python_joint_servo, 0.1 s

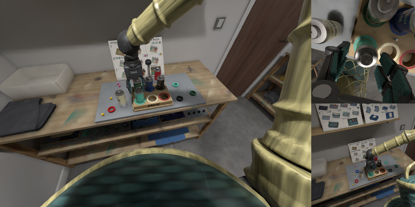R joints 143 9 49 114 -42 -53 57, 578 86 989, 1 1 -100, 18 -98 0, 62. Torso joints 533. Camera 127 -4 1378, 65 -2 -76, -4 -100 0
arm.servo_j([2.500, 0.162, 0.854, 1.987, -0.736, -0.931, 1.002])
arm.gripper.move(0.062)
torso.move(0.533)

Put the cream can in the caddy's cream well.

arm.servo_j([2.502, 0.128, 0.910, 1.919, -0.695, -0.996, 1.008])
arm.gripper.move(0.067)
